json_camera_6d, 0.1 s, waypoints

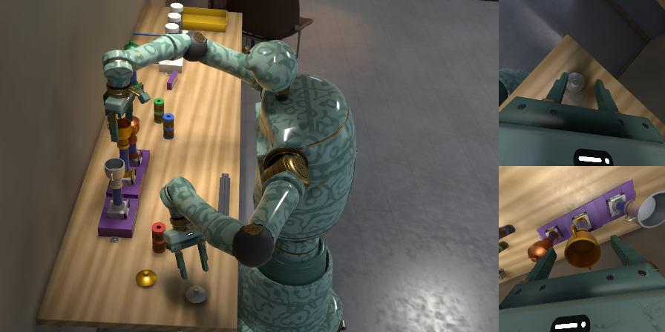R -379 -115 1665, -8 77 63, -20 61 -77, 102. L -143 272 1457, 17 96 22, -86 26 -44, 50. Base. Camera 1259, 9 -77 -63
{"right": {"position": [-0.379, -0.115, 1.665], "rotation": [0.976, 0.192, -0.106, -0.203, 0.608, -0.767], "gripper": 0.102}, "left": {"position": [-0.143, 0.272, 1.457], "rotation": [0.475, 0.110, -0.873, -0.862, 0.255, -0.437], "gripper": 0.050}, "base": [0.000, 0.000, 0.000]}

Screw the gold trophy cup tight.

{"right": {"position": [-0.380, -0.117, 1.666], "rotation": [0.976, 0.190, -0.103, -0.200, 0.609, -0.767], "gripper": 0.102}, "left": {"position": [-0.143, 0.272, 1.458], "rotation": [0.471, 0.112, -0.875, -0.864, 0.257, -0.432], "gripper": 0.050}, "base": [0.000, 0.000, 0.000]}
